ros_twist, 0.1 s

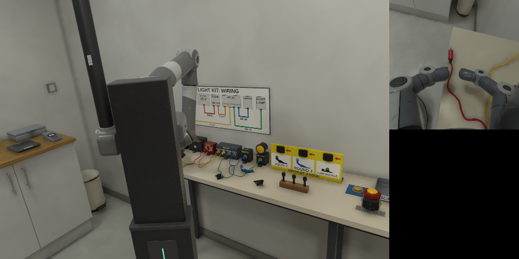R 521 87 53, 44 59 -68, 86 -49 14, 15, tips 0 -20 158, 30 125 157, 0 18 160, -30 124 157. Base. Camera -985 -242 733, 95 9 -31, 6 -99 -10

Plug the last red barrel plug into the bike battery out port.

twist: {linear: {x: 0.024, y: 0.040, z: -0.031}, angular: {x: 0.00, y: 0.00, z: 0.00}}
gripper: {position: 0.015}
thumb: {thumb_x: 0.000, thumb_y: 0.000, thumb_z: 0.000}
index: {index_x: 0.000, index_y: 0.000, index_z: 0.000}
middle: {middle_x: 0.000, middle_y: 0.000, middle_z: 0.000}
ring: {ring_x: 0.000, ring_y: 0.000, ring_z: 0.000}
cmd_vel: {linear: {x: 0.000, y: 0.000}, angular: {z: 0.00}}
